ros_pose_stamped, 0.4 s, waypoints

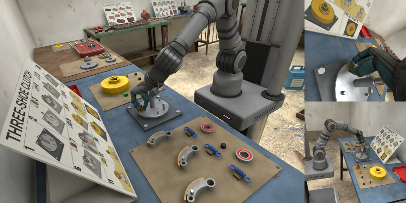R 521 2 42, 0 -4 -100, 50 -87 3, 7, tips 12 29 104, 20 49 105, 5 49 105. Base. Camera 731 495 405, -39 -75 -54, -86 51 -8
pose: {position: {x: 0.5206, y: 0.0021, z: 0.0420}, orientation: {x: 0.966, y: 0.259, z: -0.003, w: 0.018}}
gripper: {position: 0.0068}
thumb: {thumb_x: 0.0124, thumb_y: 0.0292, thumb_z: 0.1039}
index: {index_x: 0.0201, index_y: 0.0485, index_z: 0.1047}
middle: {middle_x: 0.0054, middle_y: 0.0486, middle_z: 0.1052}
base: {forward: 0.0000, left: 0.0000, turn_left: 0.000}

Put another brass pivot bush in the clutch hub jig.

pose: {position: {x: 0.5205, y: 0.0018, z: 0.0544}, orientation: {x: 0.966, y: 0.256, z: -0.003, w: 0.018}}
gripper: {position: 0.0155}
thumb: {thumb_x: 0.0123, thumb_y: 0.0238, thumb_z: 0.1043}
index: {index_x: 0.0203, index_y: 0.0539, index_z: 0.1049}
middle: {middle_x: 0.0054, middle_y: 0.0548, middle_z: 0.1053}
